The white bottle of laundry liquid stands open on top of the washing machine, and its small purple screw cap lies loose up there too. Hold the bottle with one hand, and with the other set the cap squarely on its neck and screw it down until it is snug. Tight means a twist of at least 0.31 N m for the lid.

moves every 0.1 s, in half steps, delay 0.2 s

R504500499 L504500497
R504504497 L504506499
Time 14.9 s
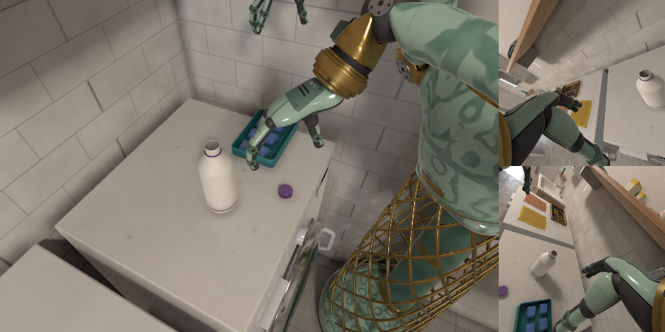C548 R513568401500600500405500469081t513490603i518589604m503590605e563530366 L511578323500600500595500531081t513510603i518411604m503411605e571541288

R504518497e496520501 L504520499e496522501
R504534497e496538501 L504534497e496540501
R502546500e494546501 L504546497e496548501
R502550500e494546499 L504552499e496546499
R504546499e496544499 L504546499e496544501
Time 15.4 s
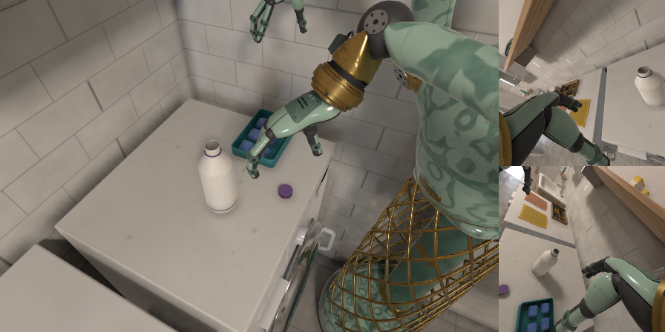C548 R513573401500600500405500469081t513490603i518589604m503590605e563534366 L511583323500600500595500531081t513510603i518411604m503411605e571545288

R504540499e496542499 L504538497e498542502
R504528497e498540502 L504528497e499540504
R504512497e498528502 L504514497e499528504
hold
R504500499
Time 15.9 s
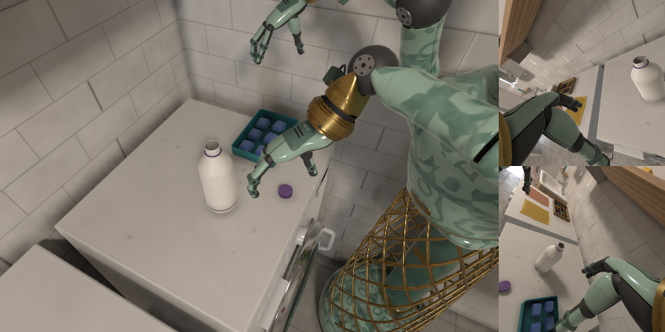C548 R513584401500600500405500469081t513490603i518589604m503590605e563545366 L511594323500600500595500531081t513510603i518411604m503411605e571556288

hold
L504502499
hold
Lt500502499i500497498m500499499
Lt500509496i500490495m500493497
Lt500515491i500485491m500489493
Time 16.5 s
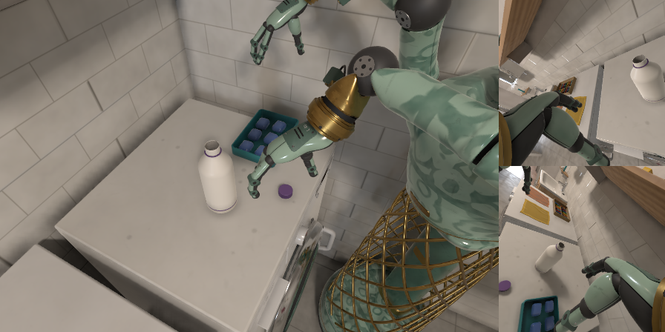C548 R513584401500600500405500469081t513490603i518589604m503590605e563546366 L511594323500600500595500531081t513511603i518411604m503410605e571557288

Lt499517489i500483488m500483489
Lt500512490i500488490m500488491
Lt500507493m500490492
hold
hold
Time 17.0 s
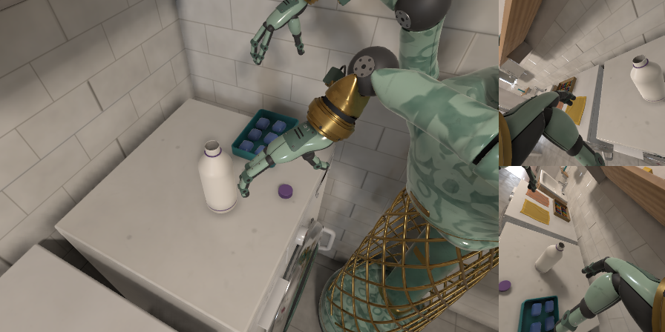C548 R513584401500600500405500469081t513490603i518589604m503590605e563546366 L511594323500600500595500531081t513530591i518391591m503392593e571557288

R502510491500498500500t500503501i500497501m500497500 L500504500507500503500
R502520487t500511501i500489501m500488500 L496506503513498506500
R502516489500498500500t500512501i500489501m500488500e504498497 L498506500
Ri500492500m500494500e514490510 L500502500504500501500
R504504497t500508500i500496500m500499500e514490512 L502502502505500503500t500497503i500505504m500505504
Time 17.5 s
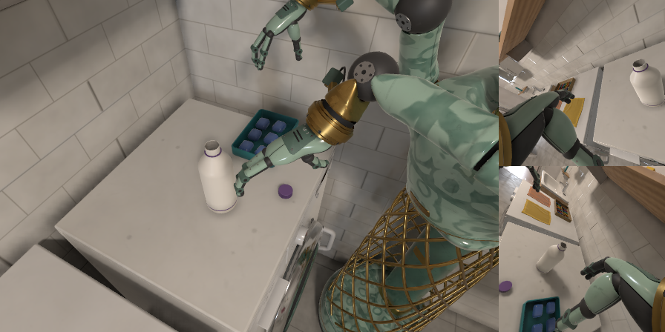C548 R513587399500600500405500468068t513499605i518579606m503580605e564547365 L510595324498600506595500532081t513531589i518390590m503389591e571558286

R502524487500496502500t500502500m500496500e506500499 L495508505514498508500t500496504
R499544476500492502500t500509500i500495500e504502491 L485516507527498511500t500496504i500504504m500505504
R496552468502492500500t501520498i500487499m500492499e507498497 L481522506531498512500t500497503i500504504m500504504
R496552468500492500500t500504500i500499500m500498500e506498501 L481522506531496514500t500498502m500503503
R498552470500492500500t500492500i500504500m500501500e498500502 L483522507533496514500t500498502
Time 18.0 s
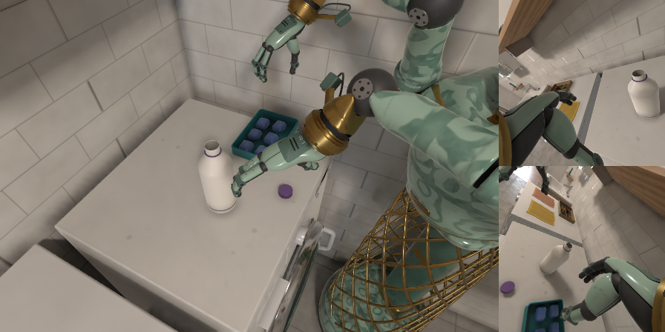C548 R512595395500600500407500464047t513512605i518570606m503574605e568545365 L506598326491597522594502533081t513527593i518395595m503395596e570560281

R499552472500492500500i500507500 L483522509533498514500t500498501i500501500
R501552471500492500500 L486522511531498514500t500498501i500503501m500502501
R501552471500492500500 L485524509531496512500i500500499m500501500
R501552471500492502500 L485524507533496512500
R503552473500490502500 L485526507533496514500i500499499m500499499
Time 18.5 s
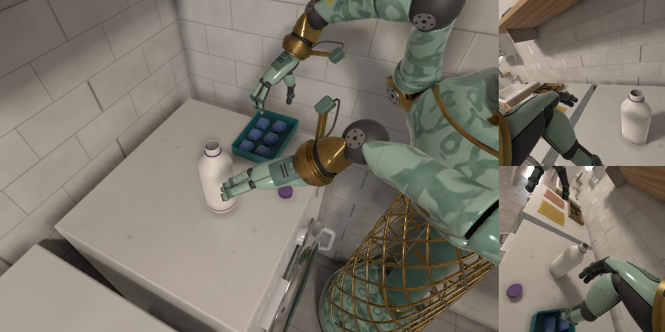C548 R511609388500600500410500457057t513505605i518574605m503574605e567546365 L501603330479586547593503536081t513524595i518399597m503398598e569566275

R505552473500492500500e482502514 L485528509531496514500m500499500
R505554473500492500500e481500516 L487528508531498512500
R507552474e478504512 L487528508531498512500
R509552474e476506513 L487530508533496514500
R511554473e472508513 L489530508533496514500
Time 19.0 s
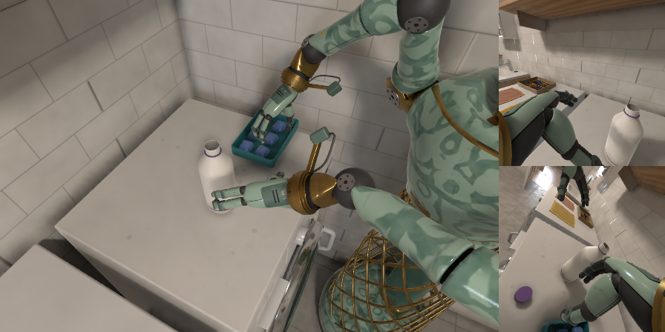C548 R511625380500600500413500450058t513504605i518575605m503575605e562547366 L495611333467562572592502540081t513523596i518398596m503397597e566579268

R512554475e467512510 L491532506531496514500
R514554475e464520503 L493532505531496514500
R518552476e463524497 L493534505531498514500
R520552478e462530491 L494534503531498514500
R521550480e462532491 L498536502531496512500
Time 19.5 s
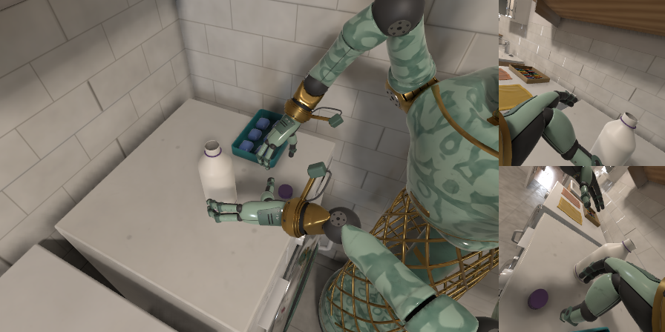C548 R514639373500600501413500450058t513504605i518575605m503575605e556549368 L492618336459535584590501543081t513523596i518398596m503397597e565598265

R517540483e467526500 L500536500522496510500
R514528489e476518504 L500530502511498506500
L502516502505500503500
R504504499
hold
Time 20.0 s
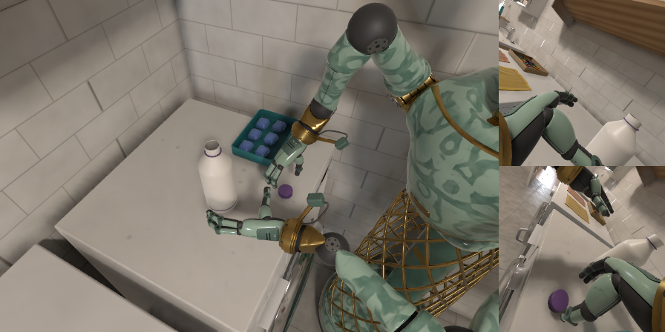C548 R518650369500600500413500450058t513504605i518575605m503575605e547556367 L491626336455514588589500545081t513523596i518398596m503397597e569621269

hold
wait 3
R504498499 L504498501
L506498501
hold
hold
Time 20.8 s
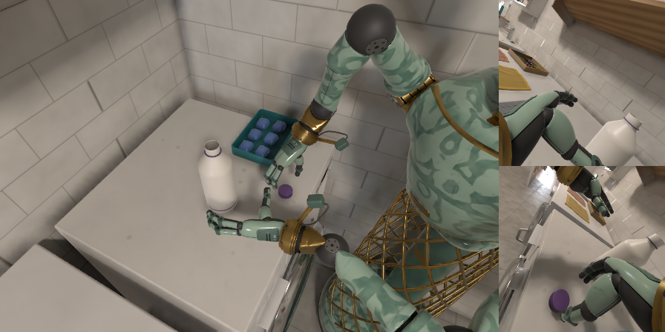C548 R518649369500600500413500450058t513504605i518575605m503575605e547556367 L491626336455514588589500545081t513523596i518398596m503397597e569621269

R504502499
R504514499
R504528499
R504536499
R504540501t500504500i500496500m500496500
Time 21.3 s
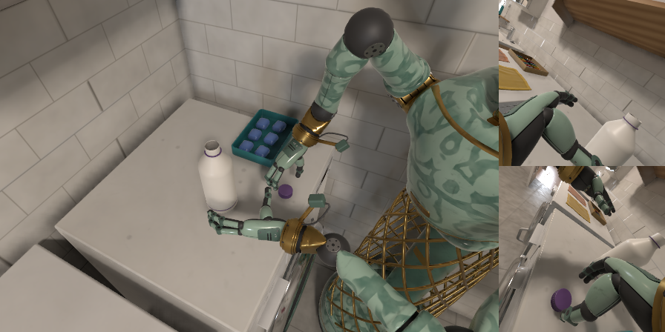C548 R518653369500600500413500450058t513504605i518575605m503575605e545559366 L491626336455514588589500545081t513523596i518398596m503397597e569621269

R502538502t500512500i500488500m500488500
R502530500i500488500m500488500
R504520499t500501500i500499500m500499500
R504514499t500508499i500495499m500498499
Rt500502500i500497500m500497500
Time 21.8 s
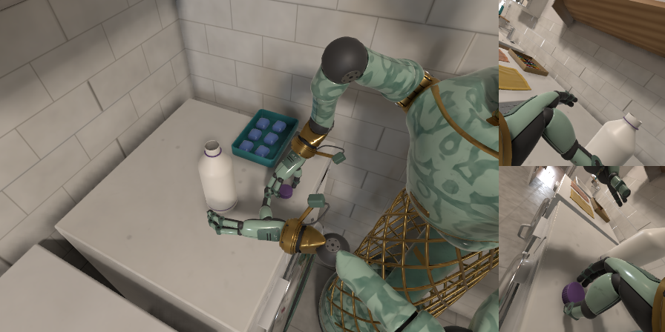C548 R518661369500600500413500450037t513514605i518564605m503564605e539567365 L491626336455514588589500545081t513523596i518398596m503397597e569621269

Rt500504500i500496500
Rt501507499i500495499m500498500
Rt501518496i500490498m500497499
Rt501518495i500490497m500496498
Rt501517496i499489498m500494499
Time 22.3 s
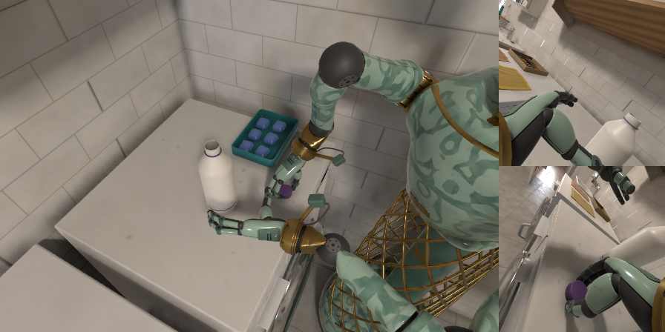C548 R519662369500600500413500450032t513517604i518561605m503563605e538569364 L491626336455514588589500545081t513523596i518398596m503397597e569621269

Rt501513497i499490498
Rt501511498i499491499m500494499e503508485
Rt501510498i500492499m500495499e507514472
R504496499t501509498i500493499m500496499e509510474
R504480499e513482495
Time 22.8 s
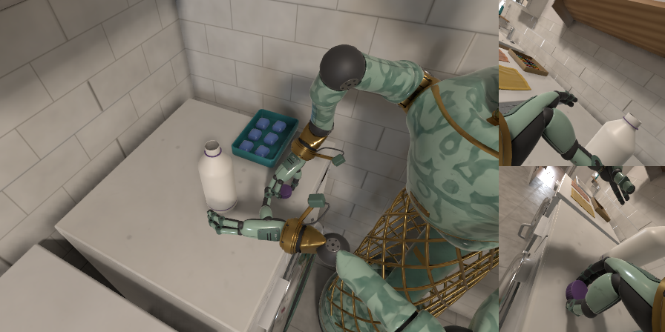C548 R518662369500600500413500450031t513518604i518561605m503562605e539570361 L491626336455514588589500545081t513523596i518398596m503397597e569621269

R502458500500502500500e524450518
R496430499500508500500
R487412498500514500500t500510498
R479406496500516500500 L503500504
R470408493498518500500 L500502508
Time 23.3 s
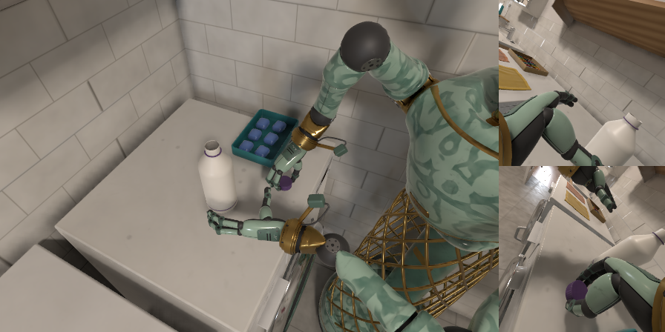C548 R517648369500600500411500455031t513518604i518561605m503562605e550555364 L491626336455514588589500545081t513523596i518398596m503397597e569621269

R462410493498518500500 L494506513
R456414494500516500500 L492508520
R456420494502510500500 L492508522
R460422495e480524665 L494508520
R455422498500502502500e463544625 L494508520
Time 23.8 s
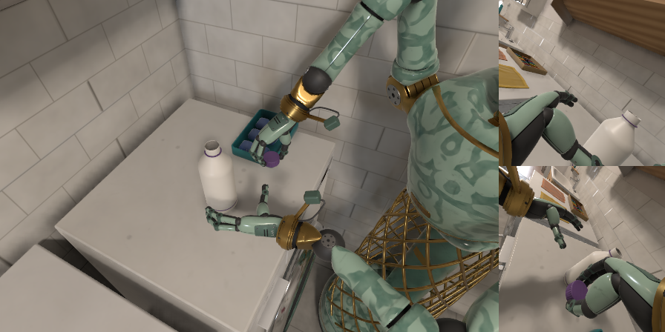C548 R506624366501600500405501468031t513518604i518561605m503562605e564542391 L489628340455514588589500545081t513523596i518398596m503397597e567623273

R446426496e457540563 L494508520
R435444490500502500500e449530510 L493508518
R426466484e441528479 L494508513
R428488485 L495508515
R439502489 L494508520
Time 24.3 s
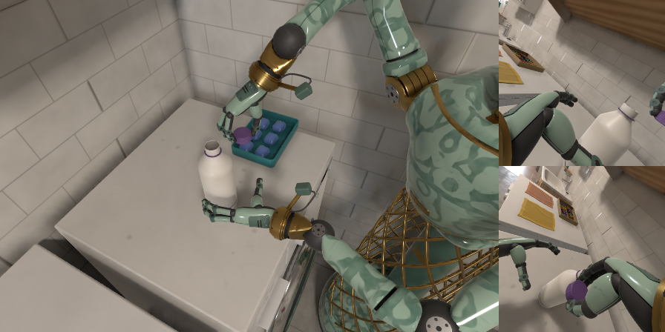C548 R489607364500600500405500469031t513518604i518561605m503562605e553551407 L486630346455514588589500545081t513523596i518398596m503397597e565624279

R456508494 L495504519500500500500
R475506497 L499502514
R491502498
L504500501
R504500497
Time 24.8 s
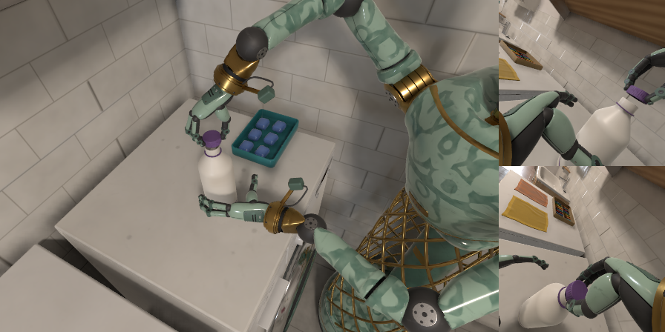C548 R477608363500600500405500469031t513518604i518561605m503562605e545556402 L484632350455514588589500545081t513523596i518398596m503397597e564625283

hold
hold
hold
hold
hold
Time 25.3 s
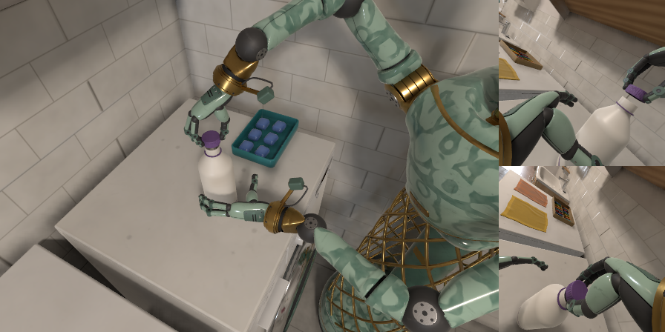C548 R477608362500600500405500469031t513518604i518561605m503562605e545556402 L484632350455514588589500545081t513523596i518398596m503397597e564625284

hold
hold
R506498497 L505498495
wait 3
L496500513
L487504529
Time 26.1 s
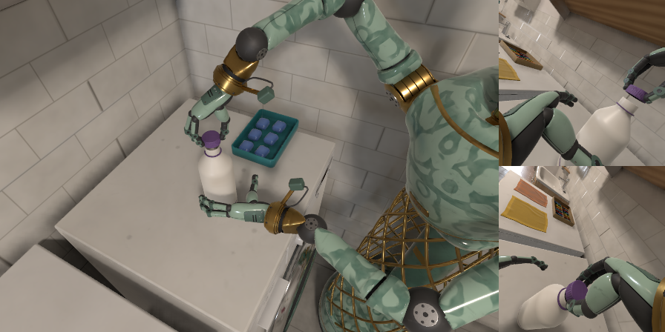C548 R477608362500600500405500469031t513518604i518561605m503562605e545556402 L484632350455514588589500545081t513523596i518398596m503397597e564625283

L481506540
L478506547
L480504543
L484504534t500498502i500502502m500505503
L492502522t500489507i500510507m500513508
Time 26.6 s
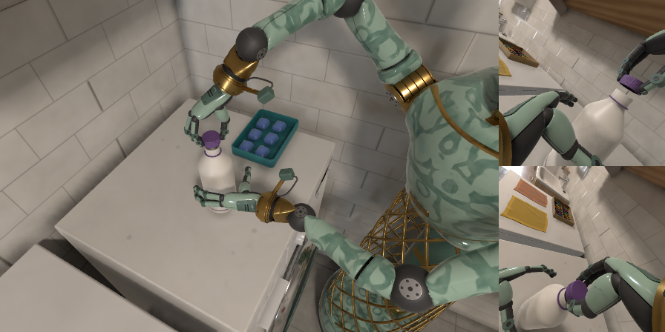C548 R477608362500600500405500469031t513518604i518561605m503562605e545556402 L479633360455514588589500545081t513523596i518398596m503397597e561624298

L499500514t500488507i500510507m500513507
L503498506t500491504i500512506m500513504
L506498499t500490503i500513504m500513501
Lt500487502i500511502m500512500
Lt500499500i500497499
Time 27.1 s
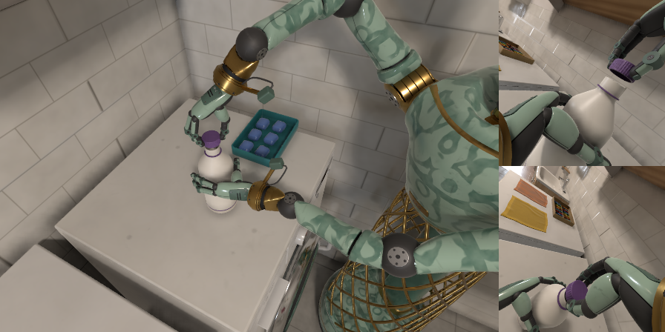C548 R477608362500600500405500469031t513518604i518561605m503562605e545556401 L476634365455514588589500545081t513513602i518408603m503411605e561623305

Lt500491503i500503502m500504501
Lt501479503i499512503m500507500
Lt501467503i499520504m500511500
Lt501468502
Lm500512499
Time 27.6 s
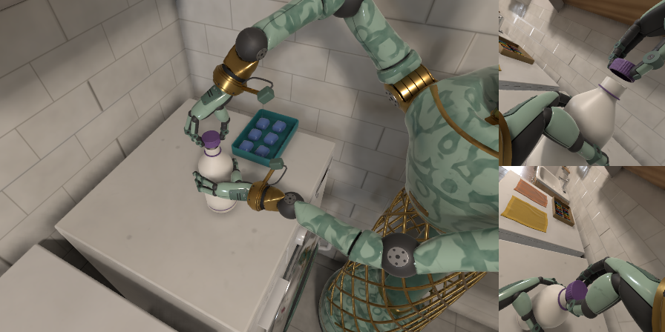C548 R477607362500600500405500469031t513518604i518561605m503562605e545556402 L476635365455514588589500545076t513505605i518414605m503419605e561623305

Li500518503
hold
hold
L506496499
L508496499
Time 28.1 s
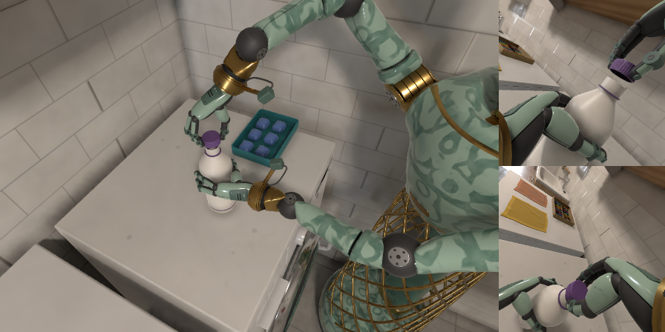C548 R477608362500600500405500469031t513518604i518561605m503562605e545556402 L476635365455514588589500545071t513502605i518416606m503421605e561623305

hold
hold
R504508501
R502516502t501510498i499492498m501496498
R502518502
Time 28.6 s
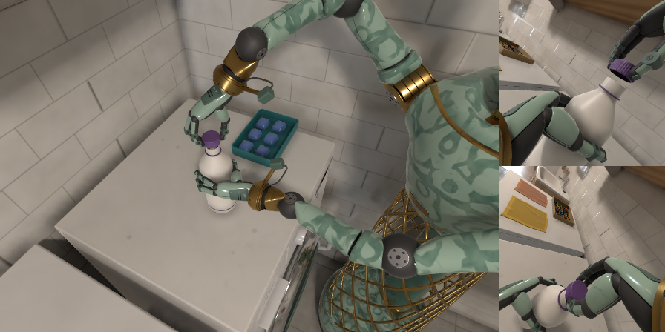C548 R477608362500600500405500469031t513518604i518561605m503562605e545556402 L476634365455514588589500545071t512502605i518416606m503421605e561623305

R504514499
R506508499
hold
hold
hold
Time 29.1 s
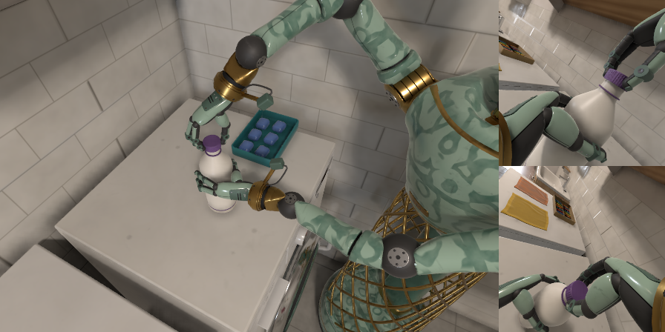C548 R477611363500600500405500469031t513517604i517560605m504562604e544556402 L476634365455514588589500545071t512502605i518416606m503421605e561623305

hold
R504506499t501514497i500491498
R504512499500504500500t501515497m500496499 Lt502474501i499517502m500510500
R504510497500528500500
R504504497500556500500
R504502497502578500500e504484414
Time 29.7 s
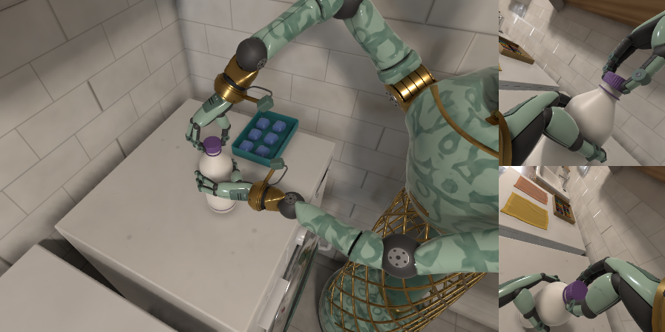C548 R477613363500600500404500473031t512518604i518560605m504562604e545555399 L476634365455514588589500545070t512502605i518417606m503421606e561623305

R502500498502592500500
R500500498500596502500
R500500500500594502500
R502500502500584500500
R502500502500568500500t504515497m500495499
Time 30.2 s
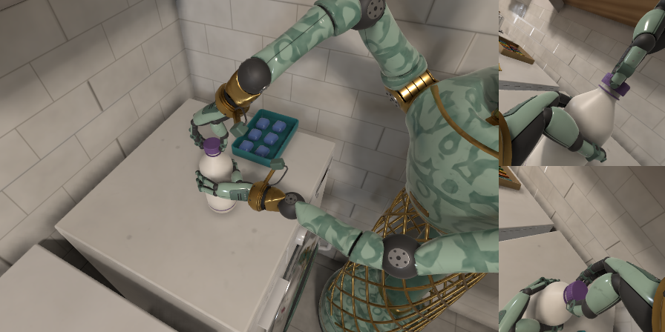C548 R476613363500600500409500542031t512518604i518560605m504562604e546553379 L476634365455514588589500545070t512502605i517418606m503421606e561624305

R504500501500540502500
hold
hold
R506500499
Rt502511498i499493498m500496499
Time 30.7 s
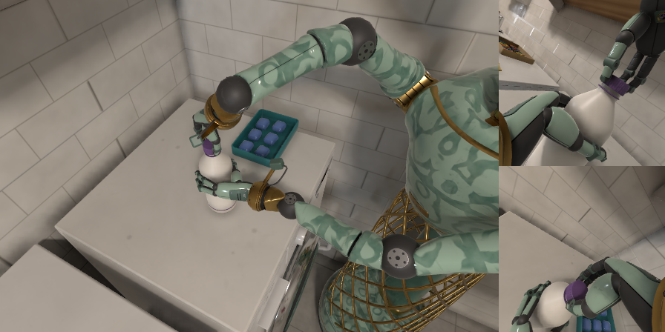C548 R476613363500600500441500581031t513518604i518560605m503562605e542561368 L476634365455514588589500545070t513502605i517418606m503421606e561623305

R504500499500498500500t501504500i500497500m500499500 L506496497
R506500499500496500500t500499500i500501500m500501500
R509500502500492500500t500498500i500502500m500502500
R511500504500484500500t500497500i500503500m500503500
R509500502500460500500t500496500i500504500m500504500e508478531
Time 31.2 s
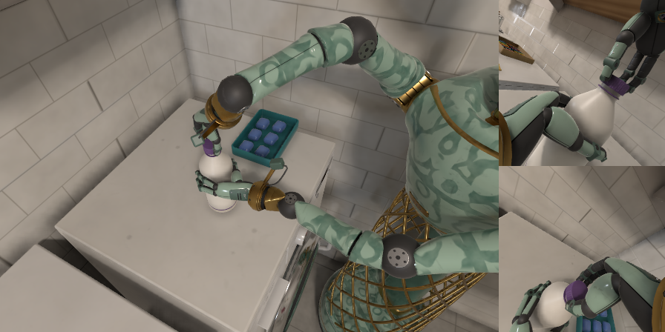C548 R476613363500600500439500579033t513516605i518562605m503563605e543560369 L476634365455514588589500545070t513502605i517418606m503421606e561624305

R506500501500436500500t500494500i500507500m500504500e510472551
R506500501500414500500i500505500m500503500
R504500499500400500500
R504500499500396500500
R504500497500394500500
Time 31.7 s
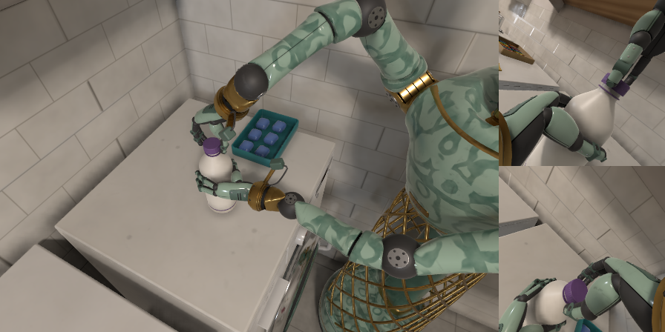C548 R477613363500600500406500534046t513510605i518569605m503568605e547552384 L476634365455514588589500545070t513502605i517418606m503421606e561623305

R504500497500394500500
R502500500500394500500
R502500500500394500500
R504500499500396502500t500505500i500496500m500496500
R506500497500406502500t500512500i500488500m500489500
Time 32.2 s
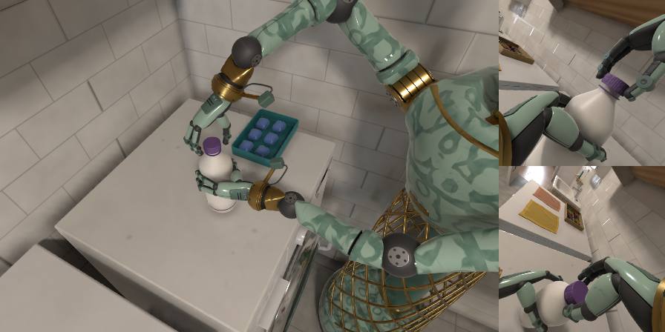C548 R477613363501600500415500447047t512510604i518569605m503568605e541562407 L476634365455514588589500545070t513502605i517418606m503421606e561623305

R507500497500422502500t500509500i500491500m500492500
R509498496500454502500i500498499m501500500
R507498497500484502500t500509498i500498499m500502500
R508500499t500514497i499494499m500499499
R506500501500504500500i499493499
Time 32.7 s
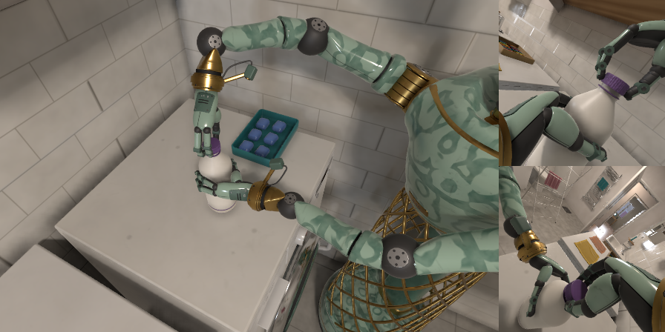C548 R477613363500600500475500403033t513516605i518562605m503562605e532576403 L476635365455514588589500545070t513502605i517418606m503421606e561623305

R506500499500528500500t500514497i499490498m500494499
R506500497502556500500i500490498 Lt500476501m500511499
R506500499502576500500t501515497e528470531
R504500499500588502500
R504498497498592502500
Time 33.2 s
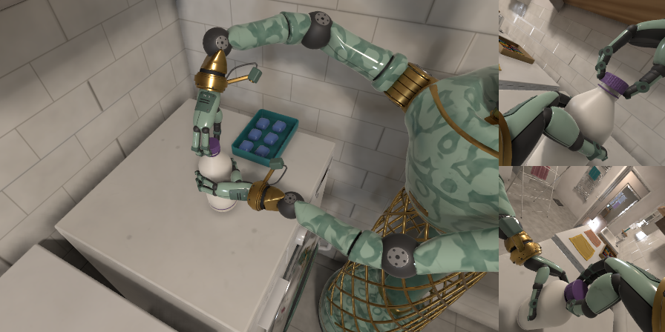C548 R477613363501600501449501414031t512518604i518561605m503562605e537570409 L476634365455514588589500545070t514502605i517418606m503421606e561623305

R506498497498592500500 Lt498476501m500511500
R504500497498594498500
R504498499500594500500
R504498501500594500500e510474402
R504498501498594500500
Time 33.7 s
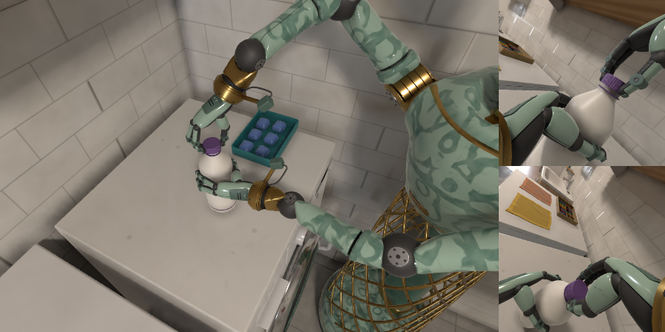C548 R477613363500600500401500483031t512518604i518561605m503562605e546553394 L476634365455514588589500545070t512502605i517418606m503421606e561623305

R504498501498594500500t503515496
R506498501500592502500
R506498499500580502500
R506498499500564500500
R506498499500538500500
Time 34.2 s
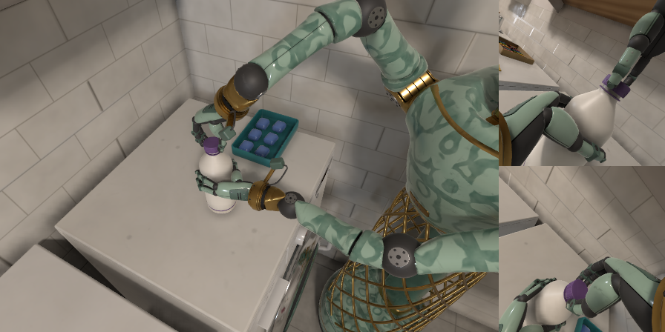C548 R477613364500600500424500565031t513519604i518561605m503562605e545556372 L476634365455514588589500545070t511502605i518418606m503421606e561623305

hold
Lt502476501
hold
Rt501510498i499493499m500496499
R506498499500498500500t500504500i500497500m500499500
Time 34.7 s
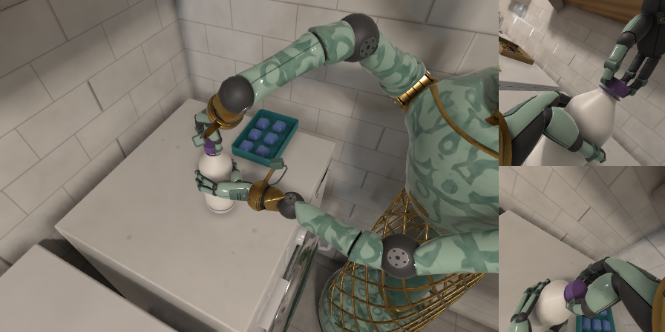C548 R477614363500600500441500581031t513519604i518562605m503562605e543559368 L476634365455514588589500545070t511502605i518418606m503421606e561623305

R506498499500496500500t500499500i500501500m500501500
R506498499500492500500t500498500i500502500m500502500
R506500501500484500500t500497500i500503500m500503500e495500515 Lt503476501
R504502501500462500500t500496500i500504500m500504500
R502502502500438500500t500493500i500506500m500505500
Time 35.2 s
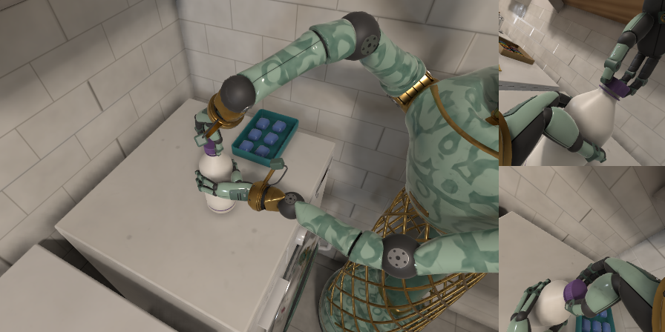C548 R477613363500600500437500578035t513516605i519564605m503564605e543558370 L476634365455514588589500545070t512502605i518418606m503421606e561623305

R504500501500416500500i499504500
R506498499500404500500
R504500497500398500500
R504500497500396500500e472534613
R504500497500398500500
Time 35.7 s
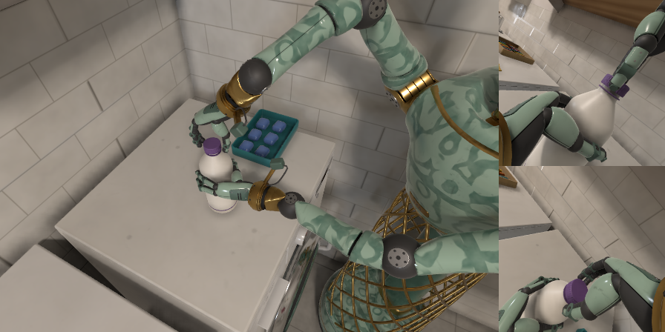C548 R477614363500600500401500517047t513510605i518569606m503569605e547552389 L476634365455514588589500545070t513502605i517418606m503421606e561623305

R502500500500398500500
R502500500500398500500
R504500499502400500500t500505500i500496500m500495500
R506500499500408502500t500506500i500495500
R507500497500424502500i500495500m500495500
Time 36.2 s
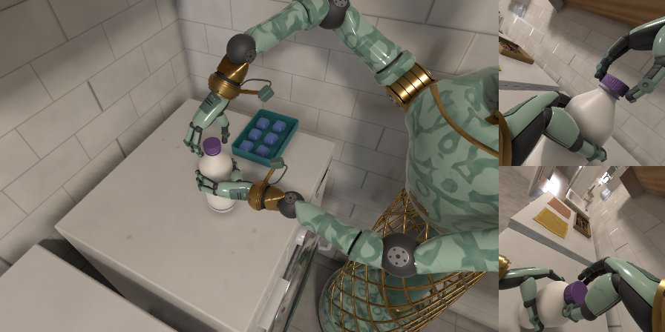C548 R476614364501600500430501428047t513509605i518569606m503569605e537570409 L476634365455514588589500545070t513502605i517418606m503421606e561623305

R507500497500456502500t500505500i500495500m500494500
Rt500504500i500495500
Rt500502500i500498500m500499500
R506500499500504500500t500511498i500493499m500498499 Lt500477501
R506500499500524500500t501522494i500487497m501494498
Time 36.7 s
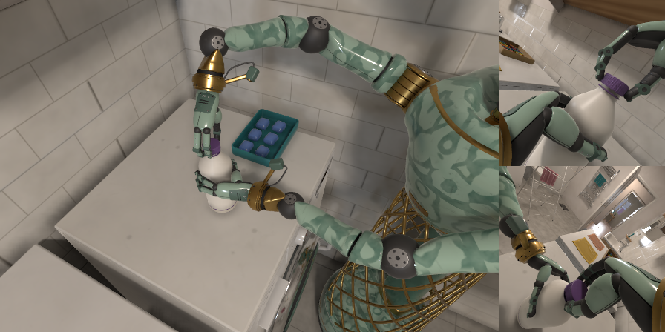C548 R477614363500600500469500405034t513515605i518562606m503561606e533575405 L476634365455514588589500545070t514502605i517418606m503421606e561623305

R504500499500550500500t502528491i499483495m501492497
R504498499500568500500t503527491i499483495m500492497
R506498497500578500500t504529490i499480494m500488497e525460505
R506498497500584502500
R506498497500584500500 Lt499477501
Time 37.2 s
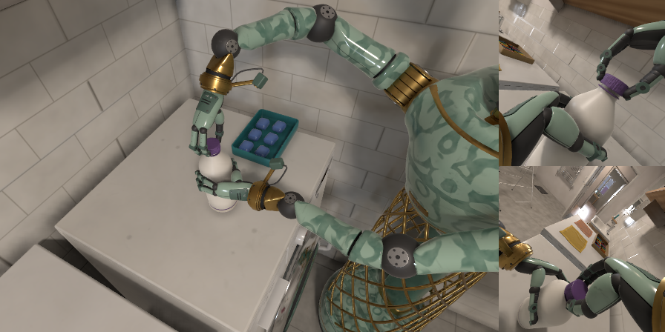C548 R477614364500600500434500425030t512518604i518560605m503561605e539567410 L476634365455514588589500545070t514502605i517418606m503421606e561623305

R506498497500584500500m501489496
R504498499498584500500
R504498499498578500500e508474423
R504498501500568500500
R504498501500560500500t509529490m500487496
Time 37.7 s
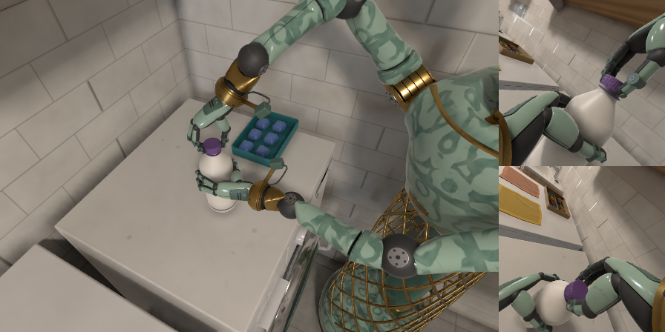C548 R477614363500600500401500486030t510518604i519560605m503561606e545554396 L476634365456514589589500545070t512502605i517418606m503421606e561623305

R504498501500554500500
R504498501500548500500t513529489
R504498499500544500500
R506500499500540500500t515530490i497484495m500485495
R506500499500536500500
